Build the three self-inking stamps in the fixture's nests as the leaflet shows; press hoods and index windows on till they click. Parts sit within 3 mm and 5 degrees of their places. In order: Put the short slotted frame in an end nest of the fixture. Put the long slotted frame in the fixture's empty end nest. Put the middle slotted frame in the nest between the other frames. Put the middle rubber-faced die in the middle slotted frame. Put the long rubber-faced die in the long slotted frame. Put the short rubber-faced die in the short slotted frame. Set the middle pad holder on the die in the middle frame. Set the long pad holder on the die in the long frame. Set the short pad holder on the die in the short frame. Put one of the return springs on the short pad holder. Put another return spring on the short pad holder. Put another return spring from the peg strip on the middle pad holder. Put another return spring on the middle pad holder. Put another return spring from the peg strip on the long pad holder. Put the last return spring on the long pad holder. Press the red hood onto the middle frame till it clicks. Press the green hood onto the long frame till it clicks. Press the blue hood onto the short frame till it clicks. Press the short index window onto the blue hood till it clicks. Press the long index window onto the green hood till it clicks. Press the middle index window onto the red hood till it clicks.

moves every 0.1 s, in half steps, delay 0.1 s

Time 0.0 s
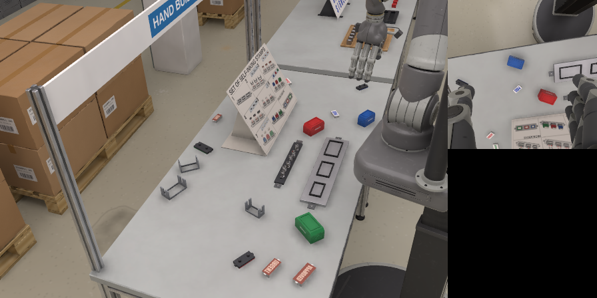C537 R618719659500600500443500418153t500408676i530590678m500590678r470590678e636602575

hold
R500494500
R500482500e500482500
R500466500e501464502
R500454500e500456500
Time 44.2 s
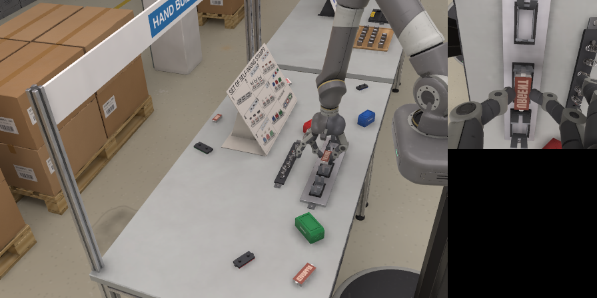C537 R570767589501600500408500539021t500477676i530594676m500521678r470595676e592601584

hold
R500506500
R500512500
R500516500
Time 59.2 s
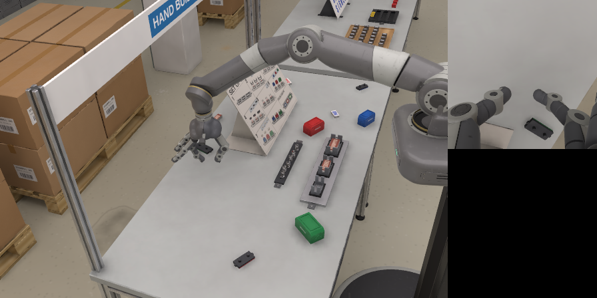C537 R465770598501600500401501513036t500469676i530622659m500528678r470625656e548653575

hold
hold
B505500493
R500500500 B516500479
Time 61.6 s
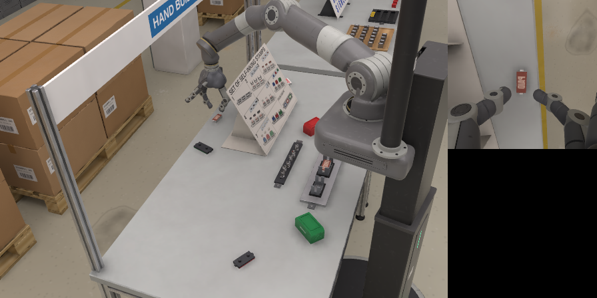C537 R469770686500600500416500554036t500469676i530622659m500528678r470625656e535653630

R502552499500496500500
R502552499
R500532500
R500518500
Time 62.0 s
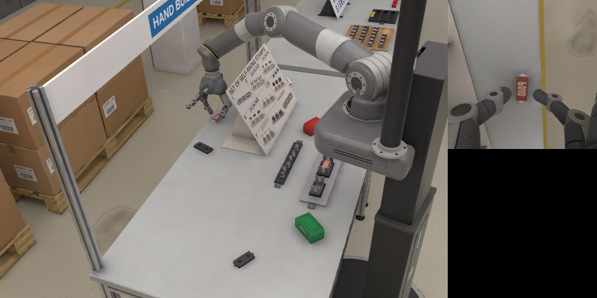C537 R469779686500600500415500552036t500469676i530622659m500528678r470625656e534660631

R502516499t500505500i500502498m500496500
R500512500t500513500m500488500
R498506501
R500502500t500502499m500498499
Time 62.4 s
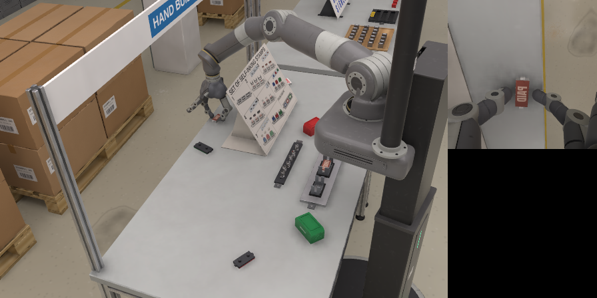C537 R469783686500600500415500552029t500473676i530622660m500525678r470625656e533662631

Rt500505498i500502498m500494498r500497503
Rt500507497i500498502m500488495r500493506
Rt500510497i500494505m500485495r500493506
Ri500492506r500492506
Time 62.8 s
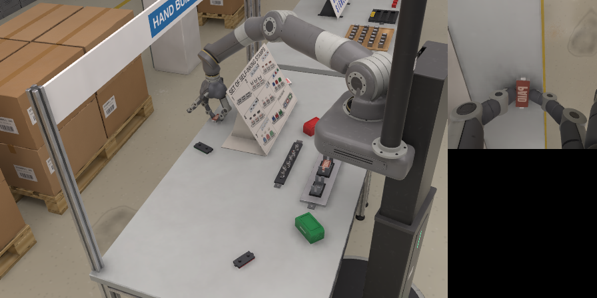C537 R469783686500600500415500552018t500478675i530620661m500519677r470623659e533663631

Ri500492506r500492506
R500498500i500494505r500492506
R500494500i500498502r500492505
R500480500i500499500r500492505
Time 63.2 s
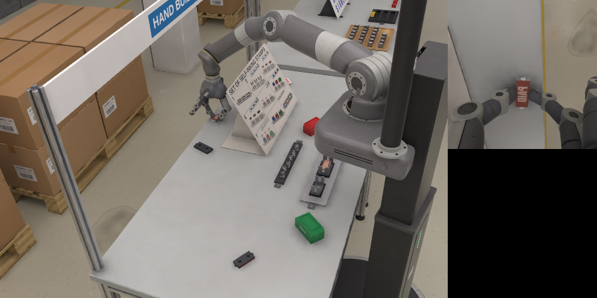C537 R469783686500600500415500552017t500479675i530609670m500519677r470613666e533662631

R500466500r500492505
R500460500r500492505
R500460500r500492505
R500460500
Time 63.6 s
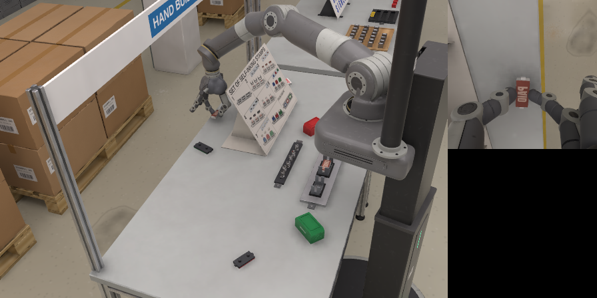C537 R469776686500600500415500552017t500479675i530603673m500519677r470604672e534657630

R500464500
R500478500
R500492500
hold
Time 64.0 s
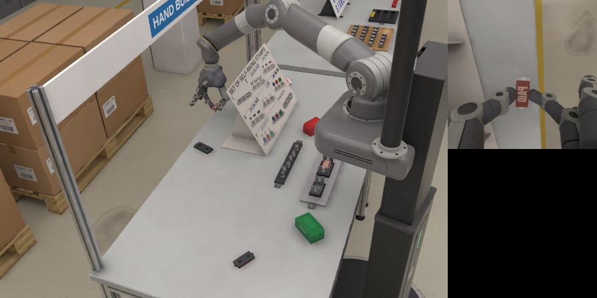C537 R469769686500600500415500552017t500479675i530602674m500519677r470598675e535652630

hold
B498500503
B490500513
B480500528
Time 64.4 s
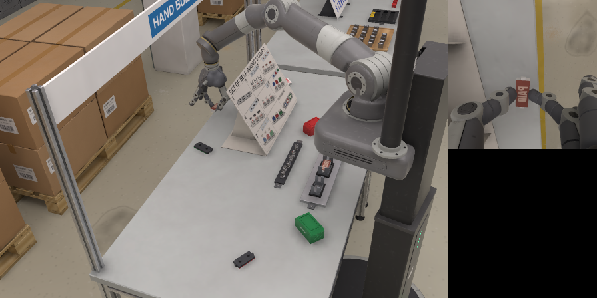C537 R469769686500600500415500552017t500479675i530602674m500519677r470598675e535652629

R501496494 B470499541
B461498552
R499498496 B455498560
B450497565
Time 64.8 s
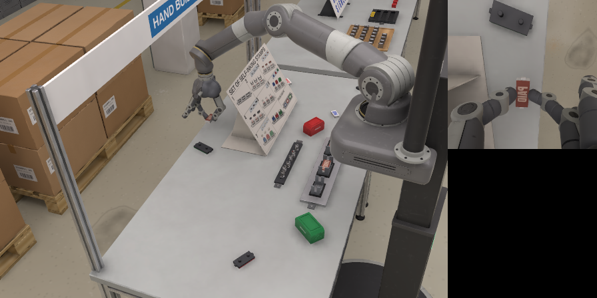C537 R463769661500600500409500541017t500479675i530602674m500519677r470598675e535652614

B448497570
B448497570
B451497568
B455497562
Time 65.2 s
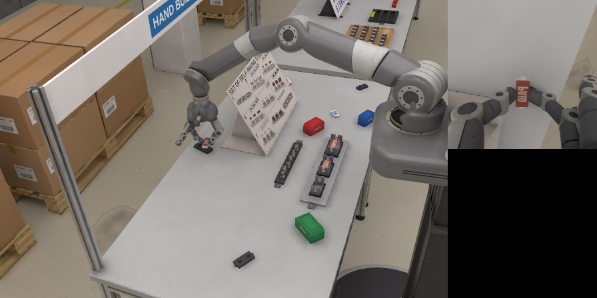C537 R462769618500600500402500521017t500479675i530602674m500519677r470598675e542652587

B461498552
B470499539
R499502506 B480499527
B490500514
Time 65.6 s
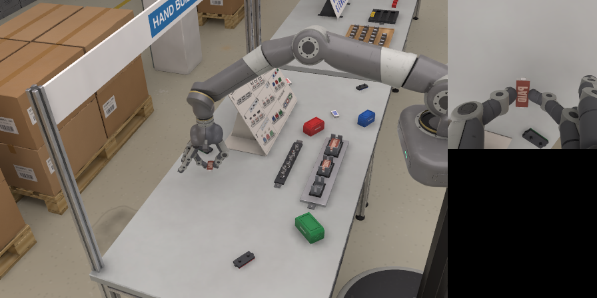C537 R467769585500600500400500505017t500479675i530602674m500519677r470598675e551652568

R498504504
hold
hold
R502498499
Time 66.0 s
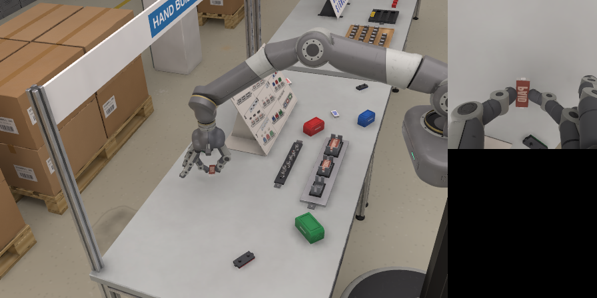C537 R468769582500600500400500503017t500479675i530602674m500519677r470598675e552652565

hold
hold
hold
R509488498500488500500
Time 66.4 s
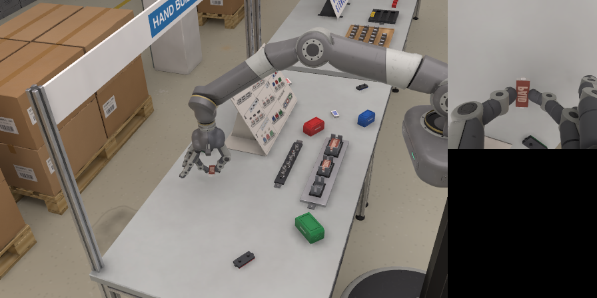C537 R468769581500600500400500502017t500479675i530602674m500519677r470598675e552652565

R520476496500472500500
R546472490500452500500
R574478483500434500500
R594484479500420500500
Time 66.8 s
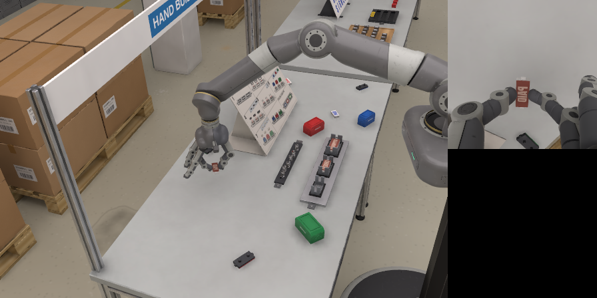C537 R473765580500600500402500481017t500479675i530602674m500519677r470598675e556644568

R606492477499410498500
R615498475499406498500
R616500474500404497500e559444534
R619500474500402497500
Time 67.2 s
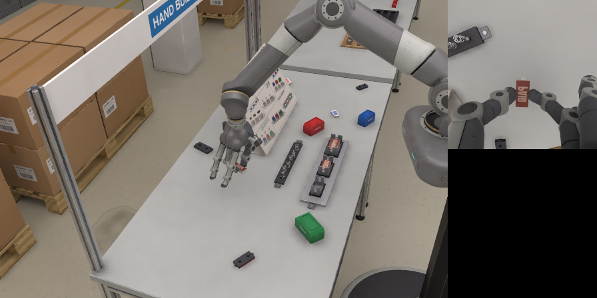C537 R495763575499600500435500424017t500479675i530602674m500519677r470598675e568626575

R617500476499402498500
R617500476499402498500
R616500474500404497500
R616500474500404497500
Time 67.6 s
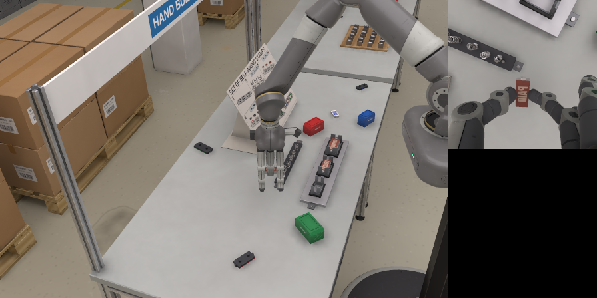C537 R522763570499600500506500400017t500479675i530602674m500519677r470598675e581615580

R616500474499402498500
R610504476499408498500
R602510478499416498500e527480501
R574516483500434497500e511492501
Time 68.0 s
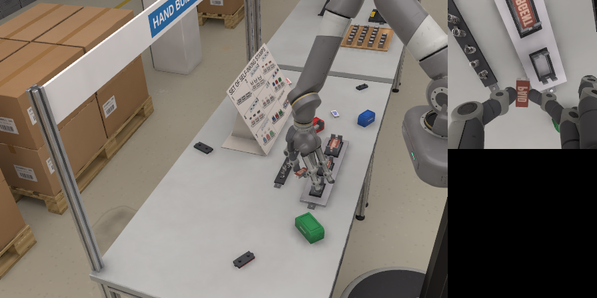C537 R547764564499600500572501431017t500479675i530602674m500519677r470598675e591607581

R542518491500458497500
R517514496499480498500
hold
R502502499
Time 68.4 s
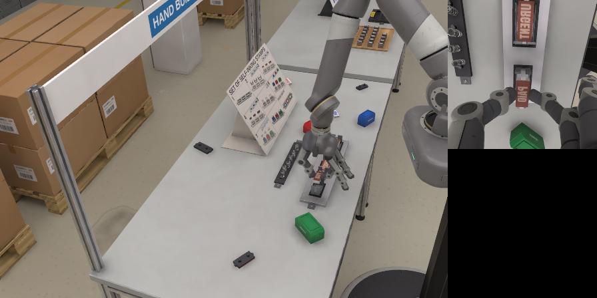C537 R558767562500600500592500461017t500479675i530602674m500519677r470598675e591606581

R500500500
hold
R498506501
R500512503
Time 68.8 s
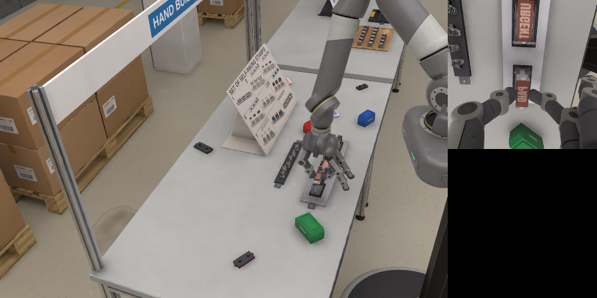C537 R559767562500600500592500461017t500479675i530602674m500519677r470598675e591607581

R498516501
R498518501
R500518500
R500520500
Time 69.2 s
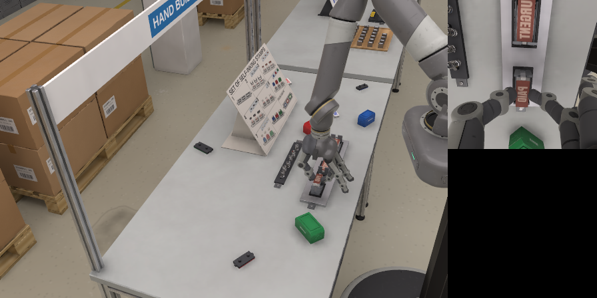C537 R558770562500600499592499461017t500479675i530602674m500519677r470598675e589609582

R500522500
R500524500
R500520500
R500516500
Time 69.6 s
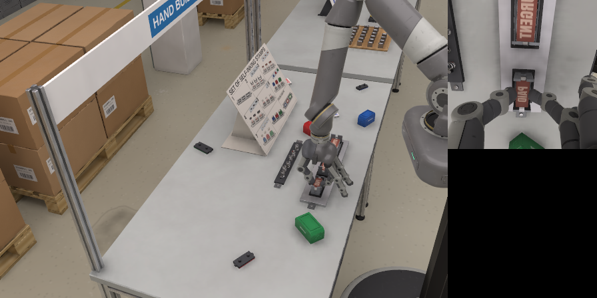C537 R558775562500600500592500461017t500479675i530602674m500519677r470598675e584613582

R500510500
hold
hold
hold
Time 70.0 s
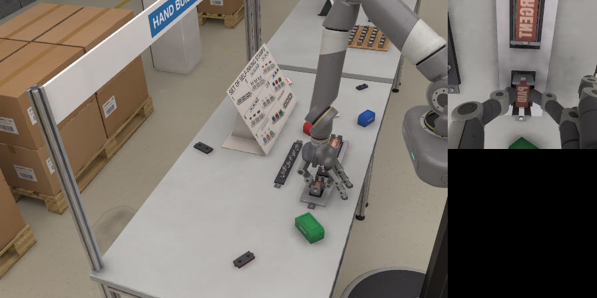C537 R558778562500600500592500461017t500479675i530602674m500519677r470598675e583615582

Rt500507498i500506497m500489497r500501499
Rt500497502m500503502r500506496
Rt500467508i500511493m500531507r500514492
Rt500445506i500515488m500550505r500516490
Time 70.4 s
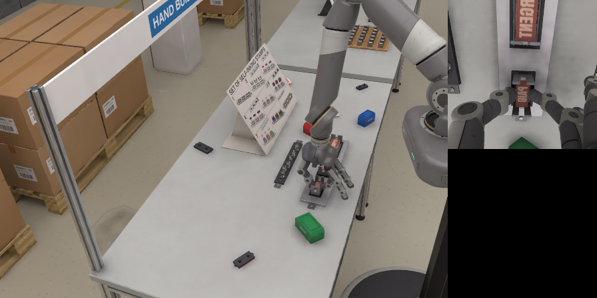C537 R558778562500600500592500461020t500477676i530606671m500521678r470601674e583615582

Rt500436499i500512491m500554501r500516489
Rt500452493i500510492m500541495r500511491
Rt500474493i500508493m500527494r500511491
Rt500488496m500516496
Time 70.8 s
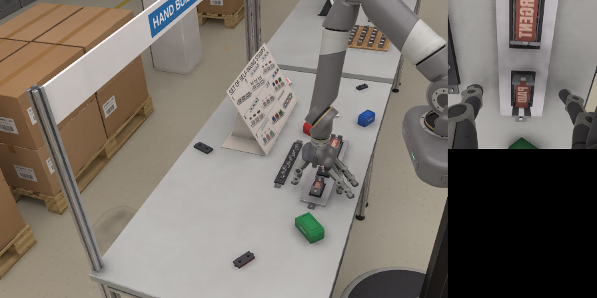C537 R558778562500600500592500461140t500416679i530620661m500578681r470619662e582615582

hold
R500496500t500502498m500495499
R500482500t500510499m500489500
R495466494500502500500m500489500
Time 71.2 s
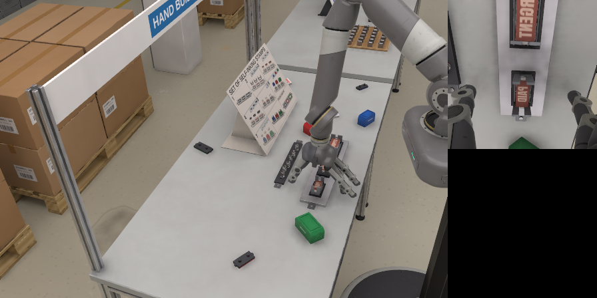C537 R558777562500600500592500461151t500411677i530625657m500585679r470624657e583614582

R477450475500508500500t500510499m500490499
R456446453500512500500t500508499m500490499
R438458432500516500500t500508500m500489500
R424476417500516500500t500507500m500488500e466506471
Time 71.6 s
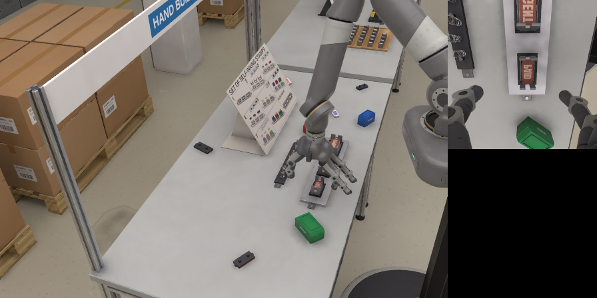C537 R552766555500600500589500454125t500423676i530625656m500571678r470624657e587608578

R419488414500516500500t500507500m500488500
R419494414500516500500t500507500m500488500
R419498411500516500500t500507500m500488500
R420500413498516501500t500508499m500488500
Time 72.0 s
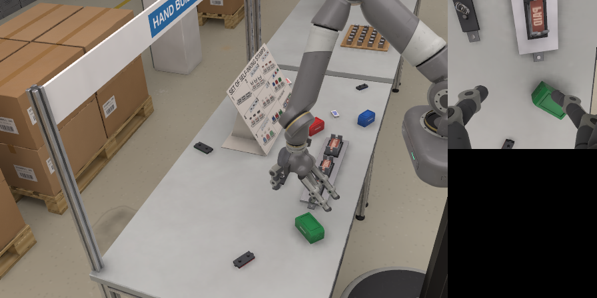C537 R534764536500600500582500443103t500431676i530625656m500558678r470624657e577611570

R419500414498516501500t500509500m500488496
R420500416500516500500t500510499m500488490
R420500413500516500500t500510500m500487484
R420502413500516503500t500510500m500488486
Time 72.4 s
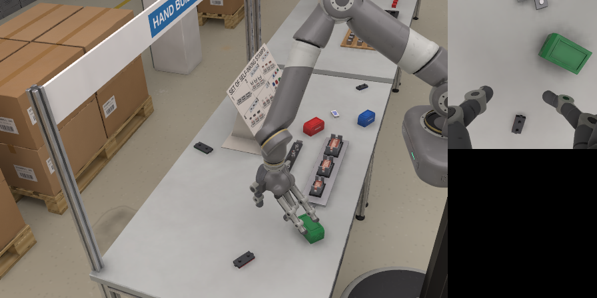C537 R516764516501600500574499433078t500440676i530625656m500541672r470624657e565618560

R419506414500516503500t500509500m500490491e453546446
R423512419501516502500t500512493m500497496e455552446
R430524425501514502500t500512489m500497499
R443532438500512503500t500512485
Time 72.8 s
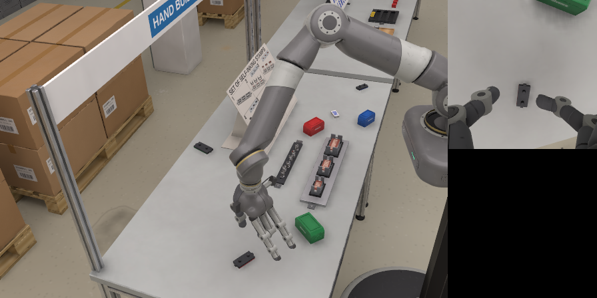C537 R499766498501600500565500424055t500453673i530625656m500531660r470624657e554629547

R467534463498508501500t500513487
R487528487498504501500t500508494i500500501
R496514501500502503500t500499504i500497503m500495499r500497502
Rt500495503i500500501m500499500r500500499
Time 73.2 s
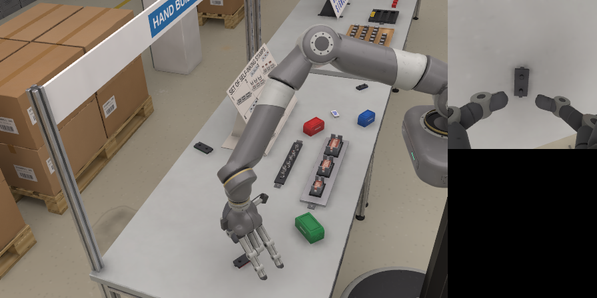C537 R493773490501600500561500420040t500467659i530625656m500529660r470624657e549639539

Rt500500498m500501500r500501499
Rt500503495
Rt500504496
hold
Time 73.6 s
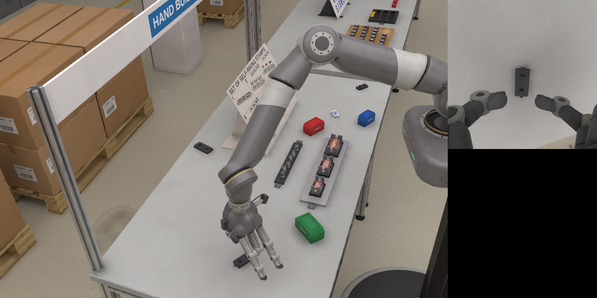C537 R493773490500600500561500420040t500466659i530623658m500529660r470625656e549638539

Rt500502499i500502498
R501500502t500502500
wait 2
Ri500503497
hold
R500522500
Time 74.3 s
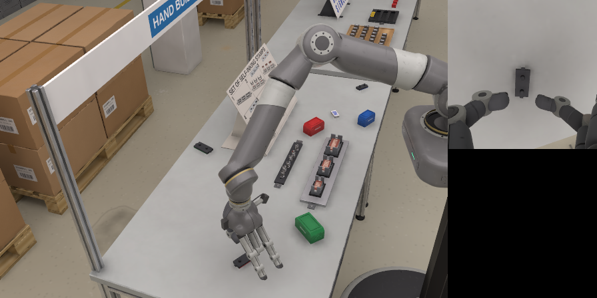C537 R493773491500600500561500420038t500468658i530623659m500530660r470625656e549638539

R499552498
R500554497
R500532500
R501520502
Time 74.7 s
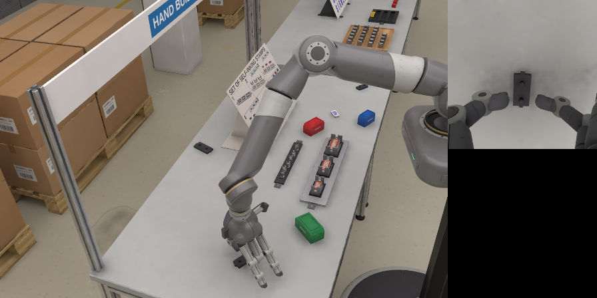C537 R492782490500600500560500420038t500468658i530622659m500530660r470625657e547644538

R503522500t500502500i500502498m500499500
R500518500t500510500m500490500
R499510498t500512500m500488500
R500504500t500511500m500488500
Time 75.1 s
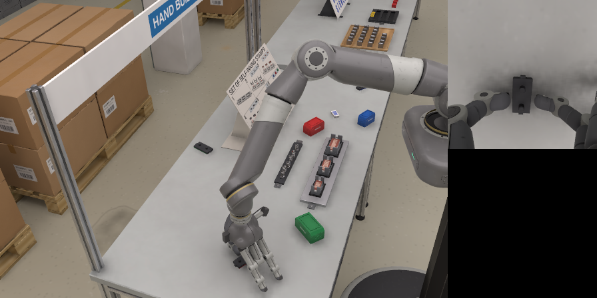C537 R493786491500600500561500420030t500472658i530622660m500525660r470625657e546647537

Rt500498499m500499499r500499501
Rt500499498i500501499m500497498r500496503
Rt500501497i500497502m500494496r500493506
Rt500504498i500493505m500492497r500493506
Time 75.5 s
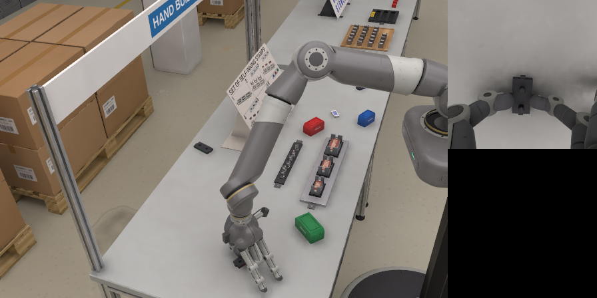C537 R493786490500600500561500420023t500475658i530621661m500521659r470623659e546648537

Ri500492506r500492506
Rt500505498i500495504r500492506
Ri500497502r500492506
R498498501t500506498r500492505
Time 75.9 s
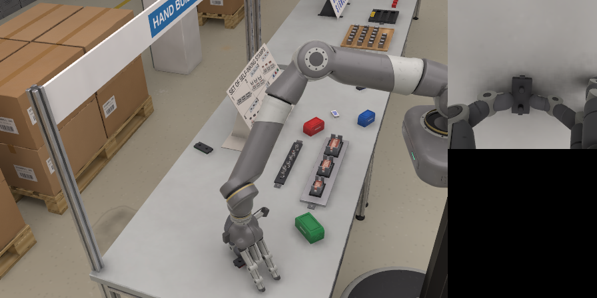C537 R493786490500600500561500420022t500475658i530611668m500520660r470614666e546648537

R500486500500502500500i500498502m500492497r500492505
R501470502501504502500r500492505
R514450517501522502500r500492505
R532430539500548500500i500499500r500492504
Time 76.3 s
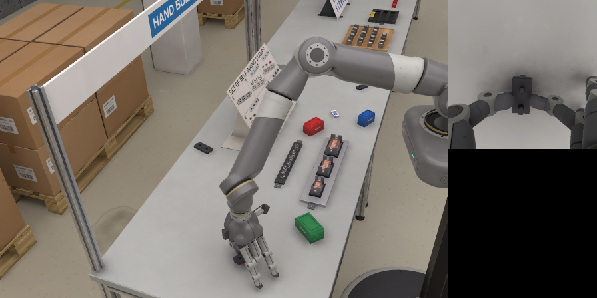C537 R493781491500600500557500418022t500475658i530607671m500520660r470604672e546645538

R552432566500564500500i500496502e541416547
R568450589500572500500e549418553
R579470598499574498500i500494503r500496502
R582480603500574497500
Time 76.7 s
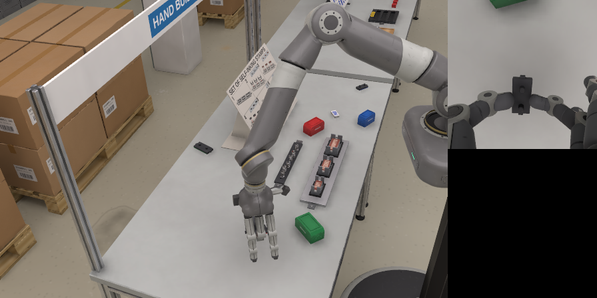C537 R505769507499600500511500401022t500475658i530604672m500521660r470597675e555627546

R582488603500574497500i500495503
R582494603499576498500i500495502
R582498603499576498500
R582498603500574497500
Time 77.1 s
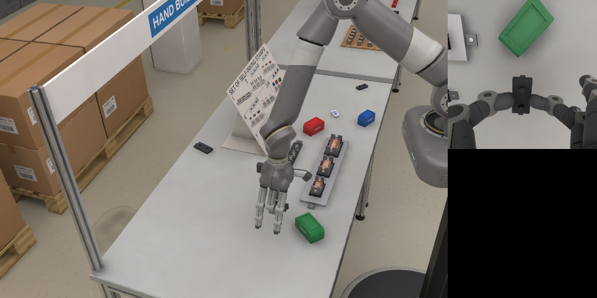C537 R524766530499600500454499411022t500475658i530598675m500520660r470594677e566613554

R582500603500574497500i500498501
R582500603502574499500
R582500603502574499500
R582500603502574499500
